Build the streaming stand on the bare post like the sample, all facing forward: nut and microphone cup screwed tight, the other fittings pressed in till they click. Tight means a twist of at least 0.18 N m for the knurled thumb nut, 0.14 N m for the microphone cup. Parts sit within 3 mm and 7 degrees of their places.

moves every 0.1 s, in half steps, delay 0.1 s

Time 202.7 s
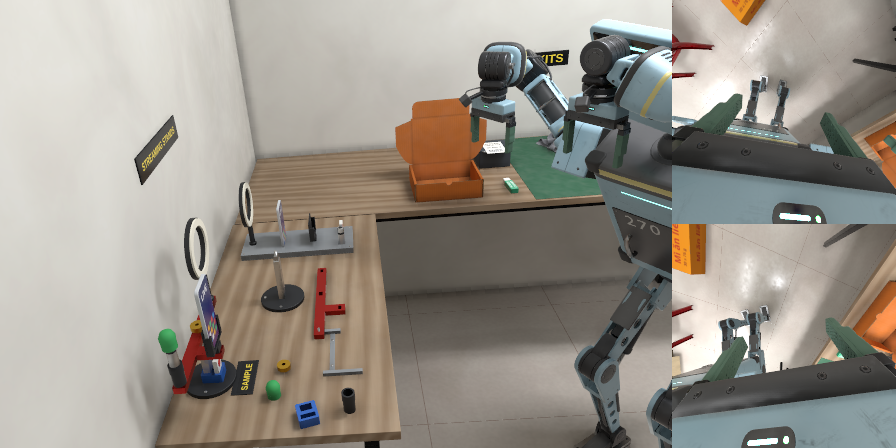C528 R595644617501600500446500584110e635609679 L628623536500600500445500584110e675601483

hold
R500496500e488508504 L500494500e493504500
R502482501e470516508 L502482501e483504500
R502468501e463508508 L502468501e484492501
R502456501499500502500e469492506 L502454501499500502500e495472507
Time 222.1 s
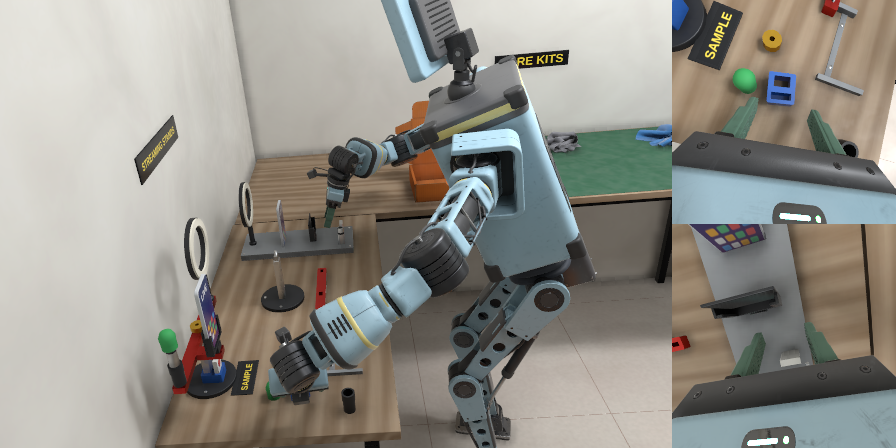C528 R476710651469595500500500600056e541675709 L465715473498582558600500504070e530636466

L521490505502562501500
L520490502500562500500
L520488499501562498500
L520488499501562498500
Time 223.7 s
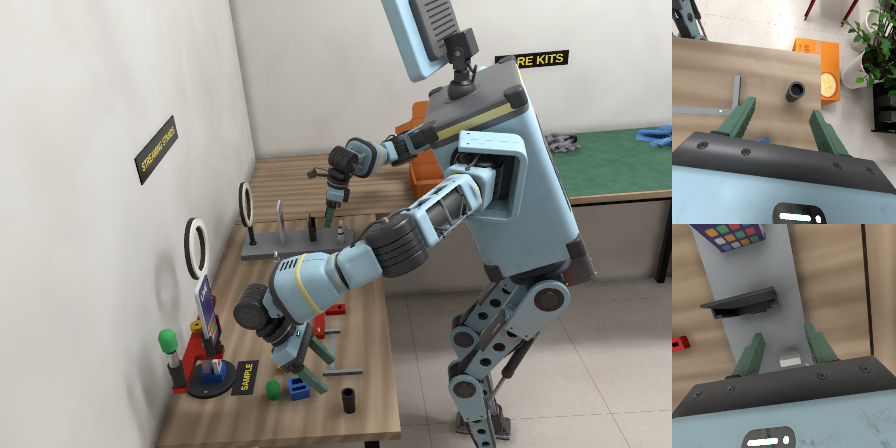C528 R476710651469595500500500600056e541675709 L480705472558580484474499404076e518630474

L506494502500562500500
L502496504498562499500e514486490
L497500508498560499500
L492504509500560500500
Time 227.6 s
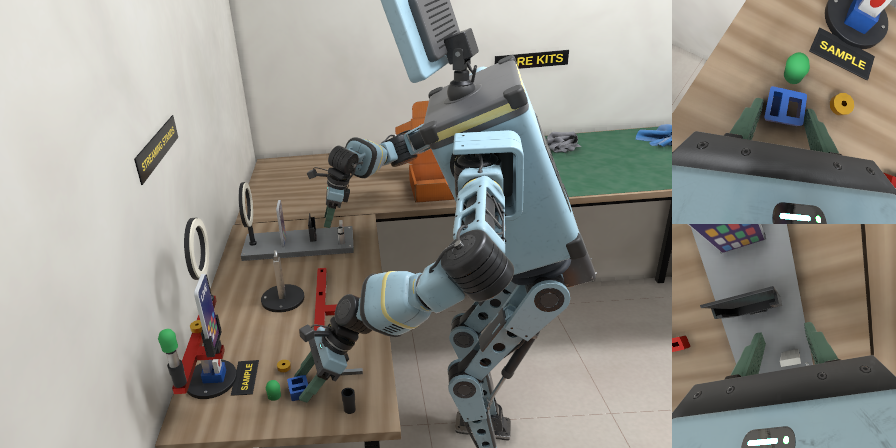C528 R476710651469595500500500600056e541676709 L462722482437577486478500598048e551635459

L500500500500500500490
L500500500500500500490
L500500500500500500490
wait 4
L502480504500494500500
L505458513500488500500
L514446536500478500500
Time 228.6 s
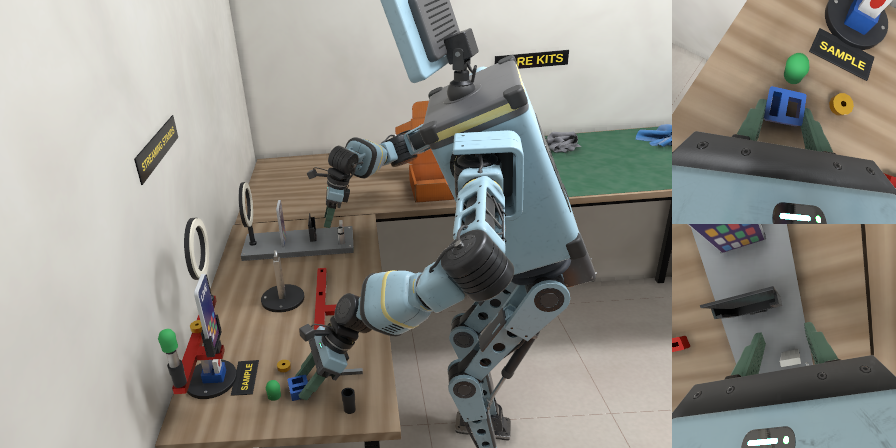C528 R476710651469595500500500600056e541676709 L462719482438577484475500597047e552635459

L523446562500470500500
L526450579500466500500
L524456585498464499500
L513458587498462499500
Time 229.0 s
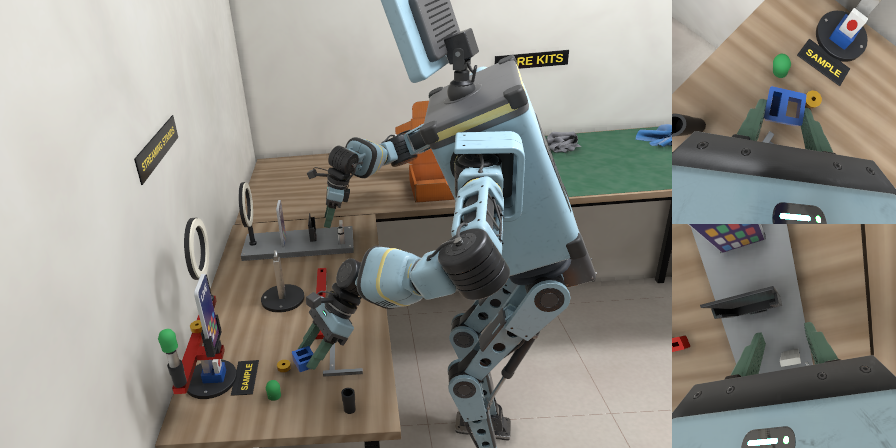C528 R476710651469595500500500600056e541676709 L467708496443577470454500589047e543634461

L499458589500462500500e379488553
L491458591501462498500
L484458591498464499500
L478460589498464499500
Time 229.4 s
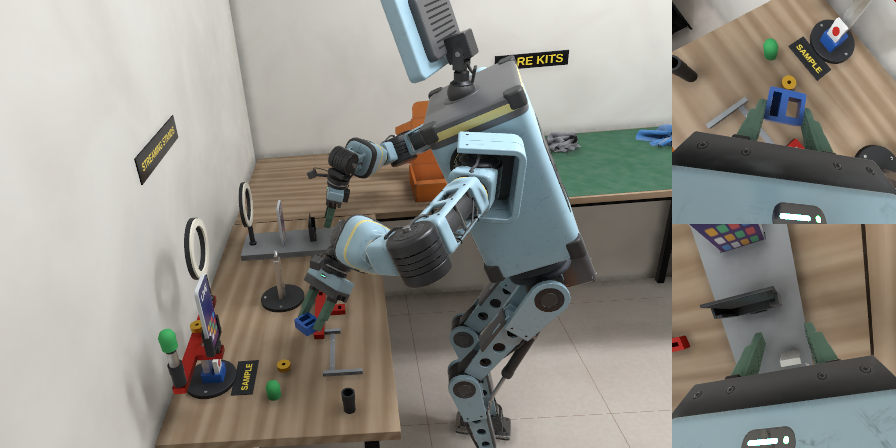C528 R476710651469595500500500600056e541676709 L467699515454577456431500572047e517631475

L473460588500464500500
L472458587500462500500e415482599
L470460586500464500500e425464609
L469460588500464500500e436446614
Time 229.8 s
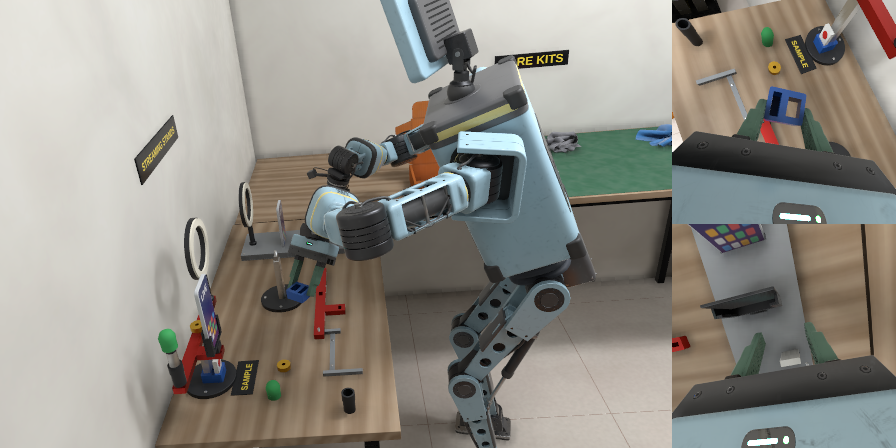C528 R476710651469595500500500600056e541675709 L461690535468577444414500550047e498627497

L469460588500464500500e449438620
L469462588500464500500e462440622
L466462588502464501500e475440624
L467468587502466501500e485454623
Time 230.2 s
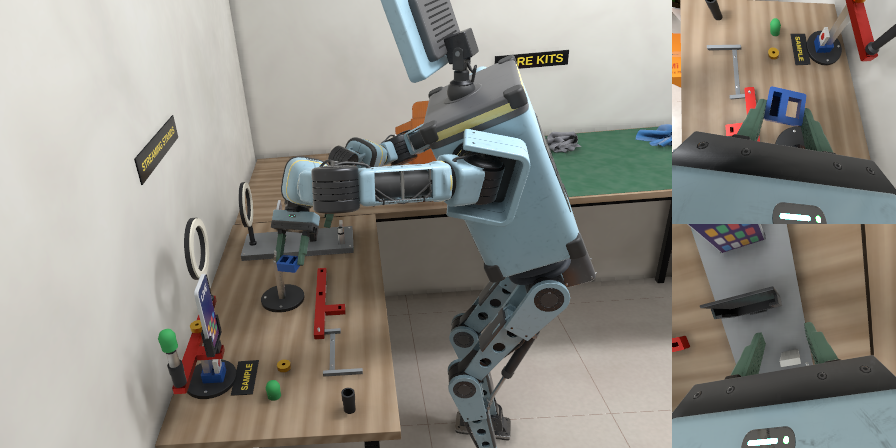C528 R476710651469595500500500600056e541676709 L454681554485576437403500524047e489613524

L469472583502468501500e491482612
L476484566500474500500e495506584
L484498545500482500500e497514561
L491500520e499510526
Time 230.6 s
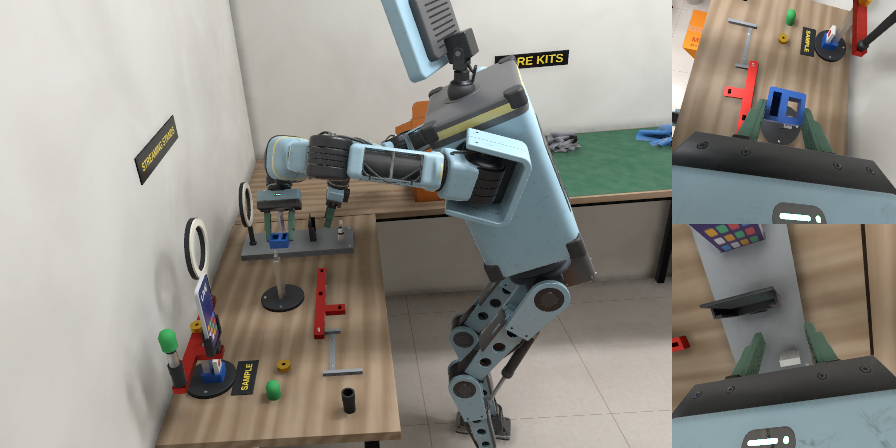C528 R476710651469595500500500600056e541675709 L448676570499577436400500502047e488612544

L497502505500498500500e499506509
hold
hold
hold
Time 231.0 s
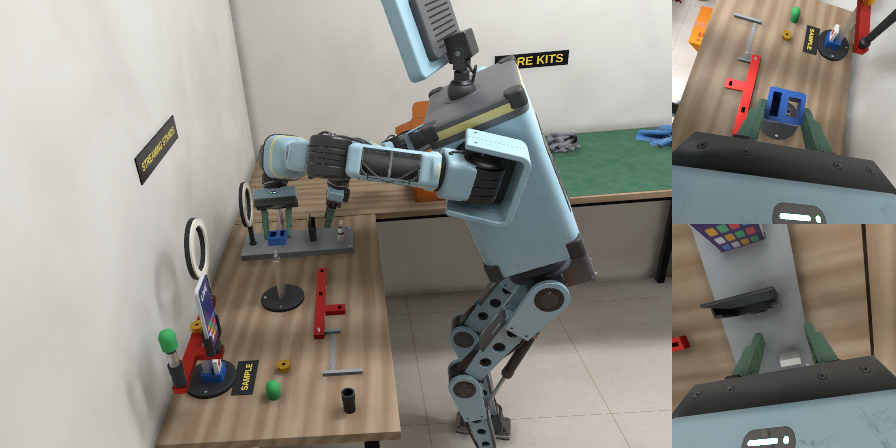C528 R476710651469595500500500600056e541675709 L447677572500577436400500500047e487613545

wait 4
L499522497
L496542495
L496550495
L498548499502500501500
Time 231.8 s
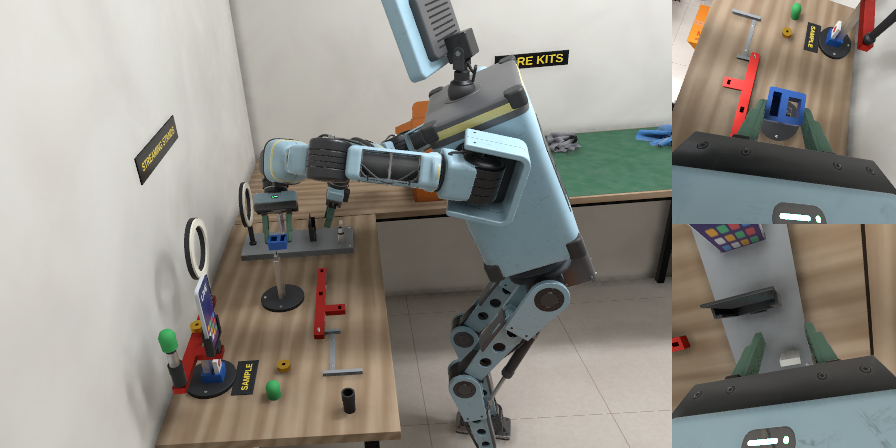C528 R476710651469595500500500600056e541675709 L447682571500577436400500500047e487617545

L500544500
L500534500
L502518501
L502506501
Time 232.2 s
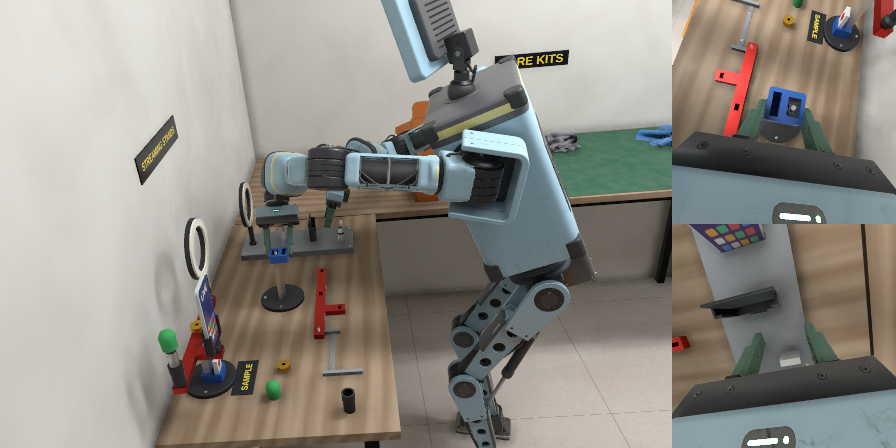C528 R476710651469595500500500600056e541675709 L447691571500577436400500500047e486621546

hold
hold
hold
L500512500
L500532500
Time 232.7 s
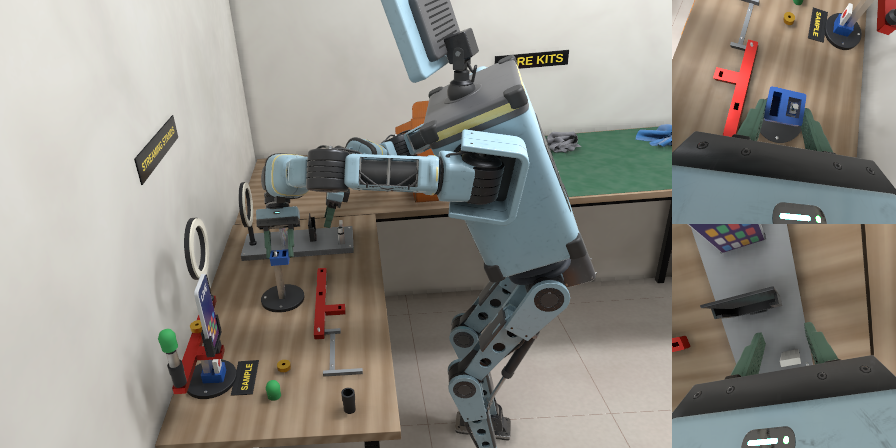C528 R476710651469595500500500600056e541675709 L447691571499577436400499500047e486622546

L500552500
L500564500
L500570500
L500570500
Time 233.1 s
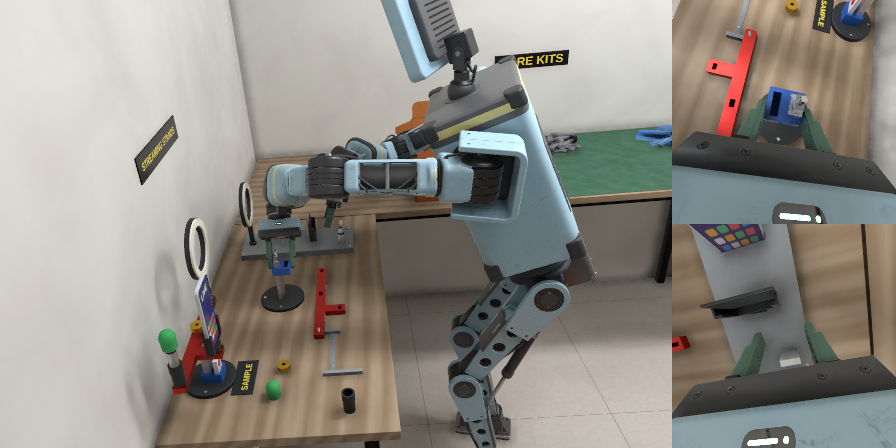C528 R476710651469595500500500600056e541675709 L447703571500577436400500500047e486630548

L500564500
L500560500
L500548500
L500532500
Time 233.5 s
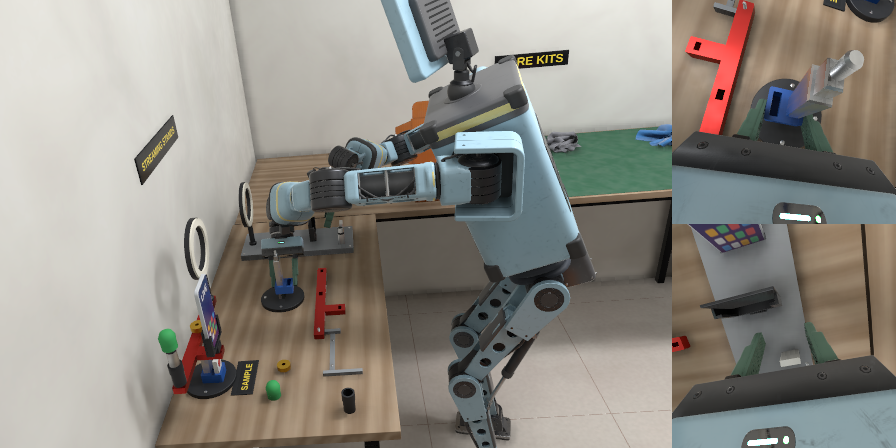C528 R476710651469595500500500600056e541675709 L447717571500577436400500500047e486639551

L500516500
hold
hold
hold
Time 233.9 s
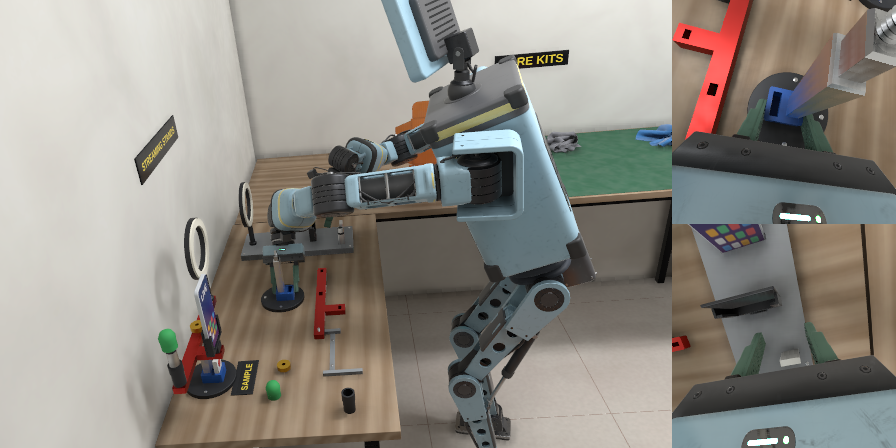C528 R476710651469595500500500600056e541675709 L447720571499577436400499500047e487640552

hold
hold
L500500500500500500500
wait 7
L500500500500500500517
hold
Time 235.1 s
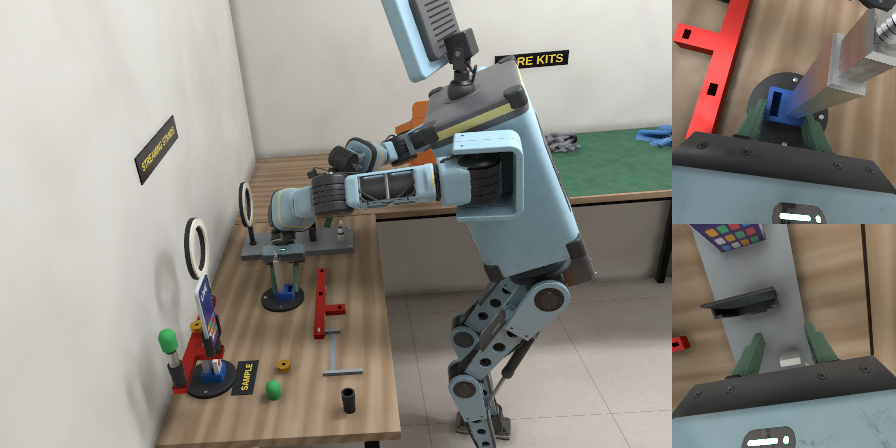C528 R476710651469595500500500600056e541675709 L447720571499577436400499500053e487640552

hold
hold
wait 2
L500488517
L501474534
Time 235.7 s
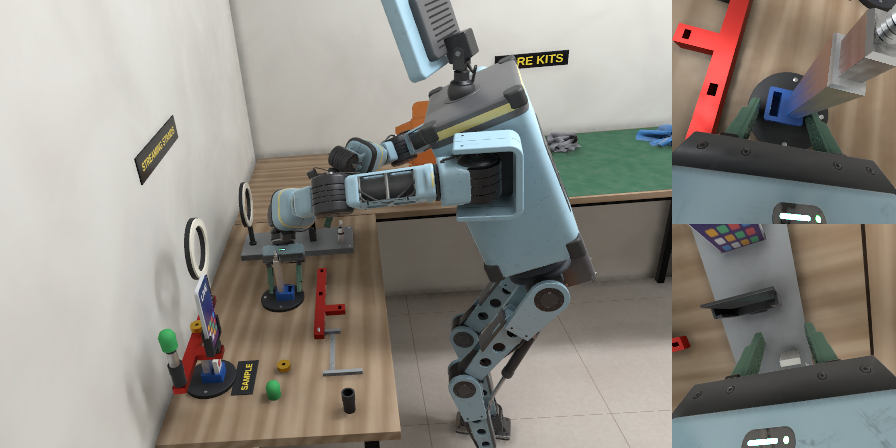C528 R476710651469595500500500600056e541675709 L447719572499577436400499500064e487640553

L499464543
L504466539502504501500
L523474523506516499500
L543482505508528498500
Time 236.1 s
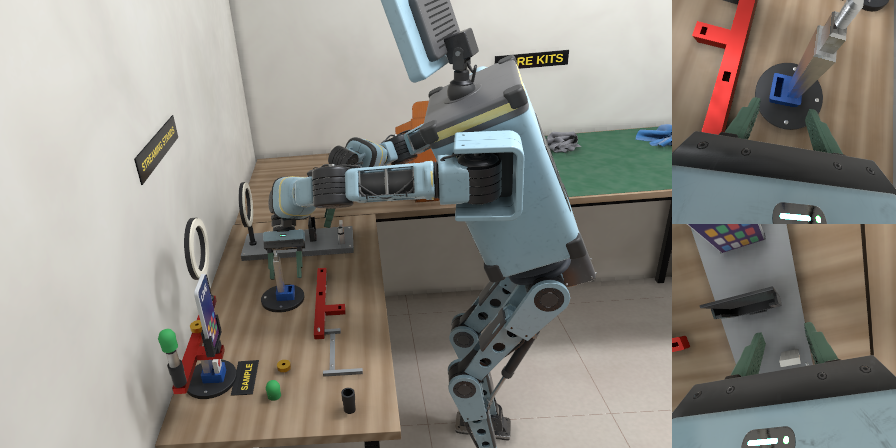C528 R476710651469595500500500600056e541675709 L449712580496578437400499506064e487635555

L553488493508534498500
L563494485509538497500
L571498478511542495500
L578502468512548494500
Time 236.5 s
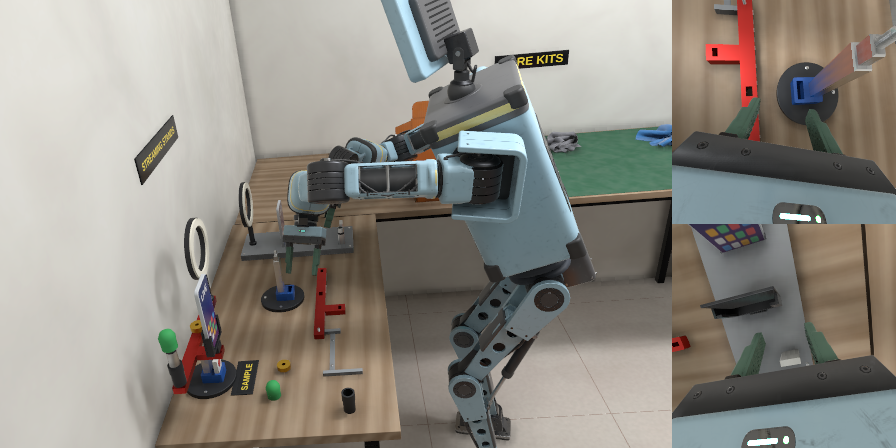C528 R476710651469595500500500600056e541675709 L462710577480582447406499534064e486626541

L582504462513552492500
L548506455513554492500
L491506453512554489500
L446506458511552488500e523496407
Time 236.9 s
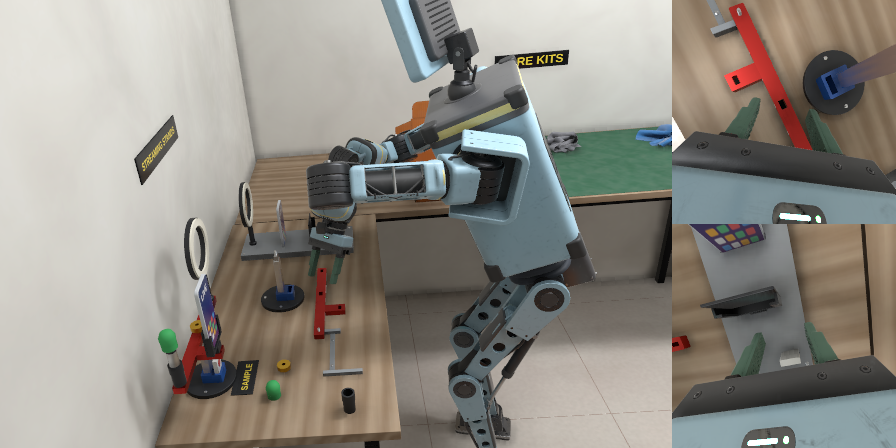C528 R476710651469595500500500600056e541675709 L471711568468588466427499569064e488622521

L423504471508550488500e523506421
L432502475507542490500
L458500473505532493500
L479498481502518497500
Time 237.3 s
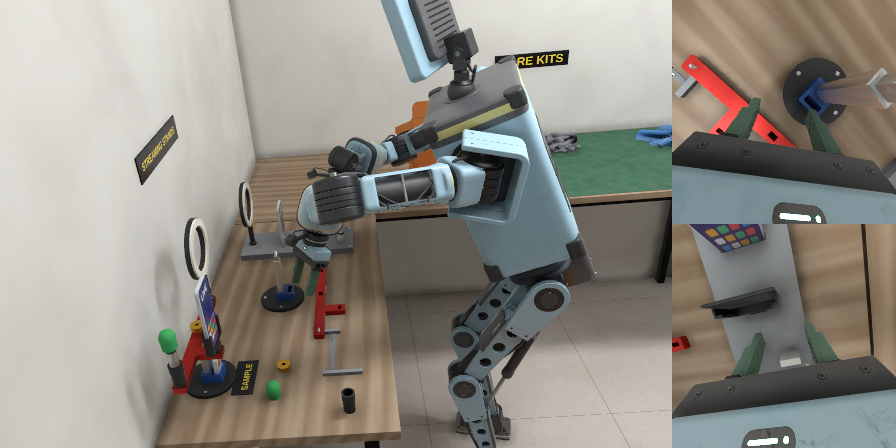C528 R476710651469595500500500600056e541675709 L457712562466592482452500588064e493622507

hold
hold
hold
R501500503 L501500503
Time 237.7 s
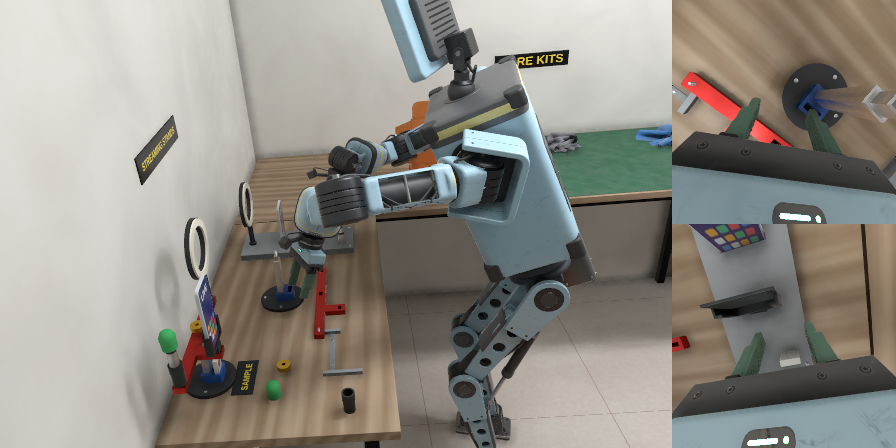C528 R476710651469595500500500600056e541675709 L457711561466592483454500589064e493622506

R503500507 L501500506 B500502501
R504500512500502500500 L501500513500502500500 B500504503
R506500516 L500500517 B500505505
R508500520500502500500 L501502523500502500500 B500507506
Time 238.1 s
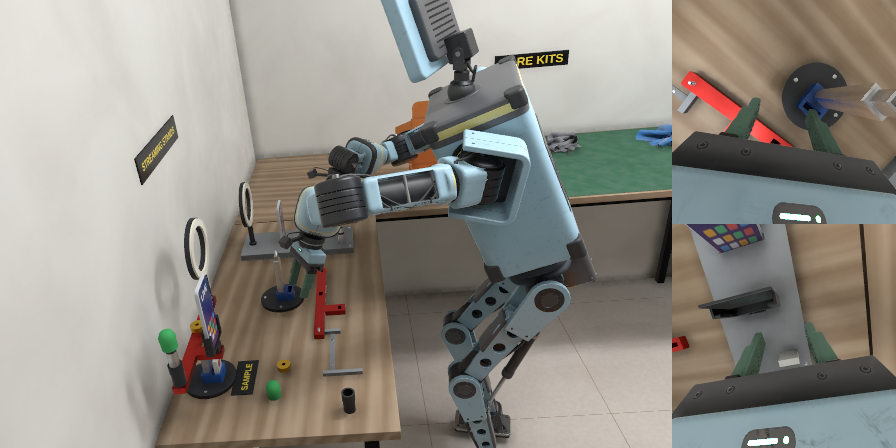C528 R476710651469595500500500600056e542675709 L457711561466592483455500589064e493622506

R510500528500502500500 L501500530500502500500 B501508507
R512500532500504500500 L501500534500504500500 B501510508
R512500535500504500500 L500500539 B501511509
R513500538500504500500 L502502543500504500500 B500512509
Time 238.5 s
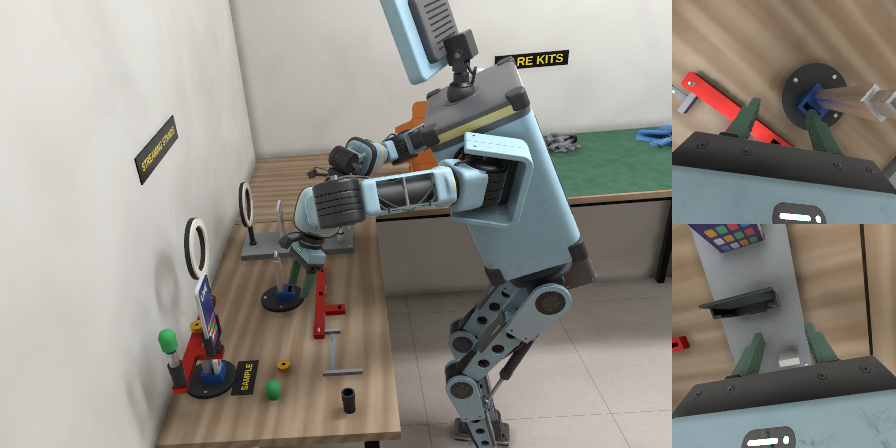C528 R476710652469595500500500600056e542674709 L456712561466592482454500589064e491623505

R514500543500504500500 L503500546500504500500 B500513510
R518500549500504500500 L502500550500506500500 B500514512
R518500549500504500500 L501500552500506500500e488496543 B501515513
R518500549500506500500 L503500553501506498500 B501515513
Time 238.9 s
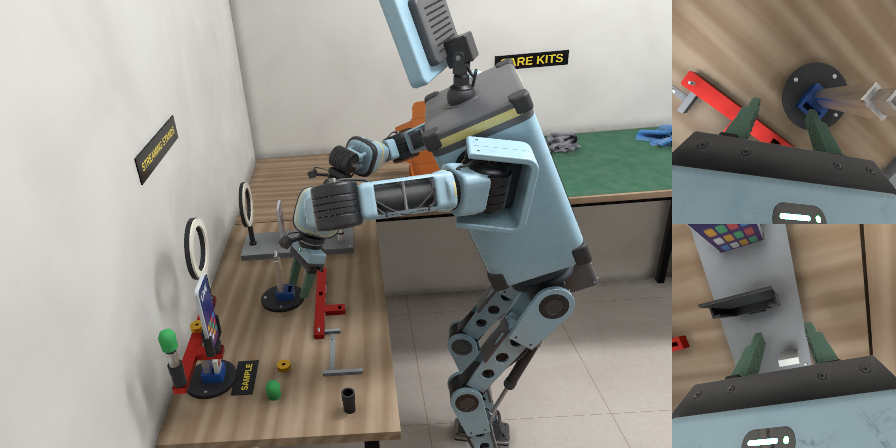C528 R476710652468595500500500600056e543672709 L457712561466592482455500589064e490624505

R517500553500506500500 L502500557 B501516513
R519500554500506500500e539492532 L504500558500504500500 B500516513
R519500554501506498500 L502500557500506500500 B500516513
R520500552500504500500 L502500557500506500500 B501516513
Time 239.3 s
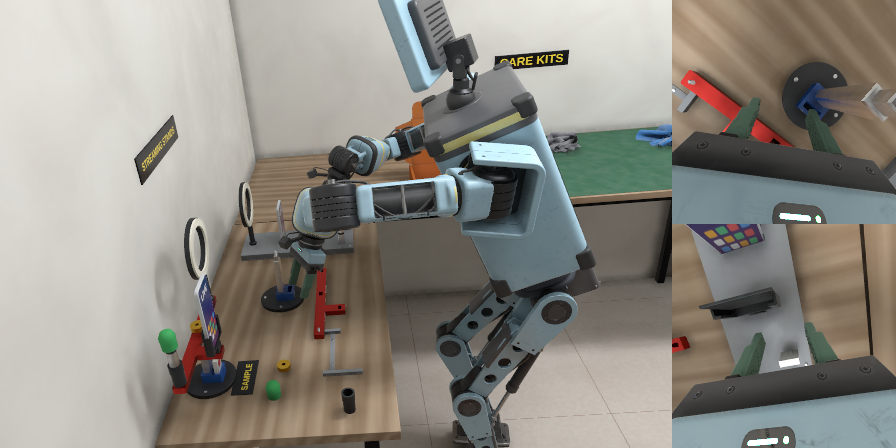C528 R476710652469595500501500600056e545671708 L457712561466593483454500589064e490624504

R519500554500504500500 L502500557500506500500 B501517513
R517500553500506500500 L501500554500506500500 B501516513
R518498549500506500500 L504500551500506500500 B501515513
R519500547500504500500 L502500550 B500514512
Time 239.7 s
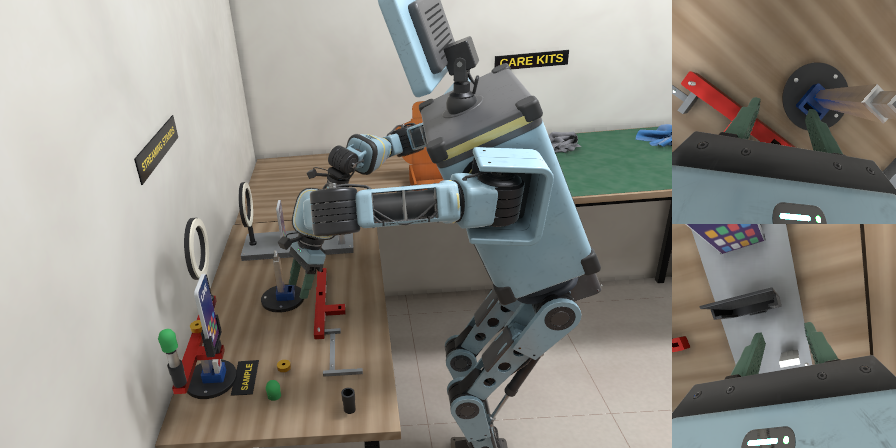C528 R476710651469595500500500600056e547665706 L457712561466593483455500589064e490626503

R517502546500504500500 L500500549502504501500 B500514511
R515500542500504500500 L501500544502504501500 B501513510
R513498538500504500500 L502500540500504500500 B501512509
R509500533500504500500 L501500537500504500500 B500510508
